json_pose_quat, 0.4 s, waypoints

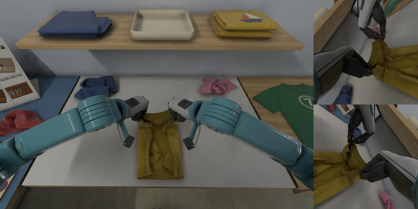R 450 -70 128, 22 0 -97, 79 59 18, 0, tips 13 40 124, 22 43 123, 4 51 126. L 454 58 129, 22 0 -98, -78 59 -18, 0, tips 15 -37 125, 20 -49 125, 4 -49 125. Base. Head 0 50. Camera 144 0 563, 65 0 -76, 0 -100 0
{"right": {"position": [0.450, -0.070, 0.128], "rotation": [0.101, 0.450, 0.886, 0.050], "gripper": 0.000, "thumb": [0.013, 0.040, 0.124], "index": [0.022, 0.043, 0.123], "middle": [0.004, 0.051, 0.126]}, "left": {"position": [0.454, 0.058, 0.129], "rotation": [0.099, -0.448, 0.887, -0.052], "gripper": 0.000, "thumb": [0.015, -0.037, 0.125], "index": [0.020, -0.049, 0.125], "middle": [0.004, -0.049, 0.125]}, "base": [0.000, 0.000, 0.000], "head": [-0.001, 0.867]}

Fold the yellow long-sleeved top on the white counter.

{"right": {"position": [0.408, -0.072, 0.120], "rotation": [0.122, 0.441, 0.887, 0.060], "gripper": 0.001, "thumb": [0.018, 0.062, 0.115], "index": [0.019, 0.034, 0.119], "middle": [0.005, 0.042, 0.122]}, "left": {"position": [0.413, 0.056, 0.120], "rotation": [0.125, -0.439, 0.888, -0.061], "thumb": [0.018, -0.062, 0.115], "index": [0.019, -0.034, 0.119], "middle": [0.005, -0.042, 0.122]}, "head": [-0.001, 0.864]}
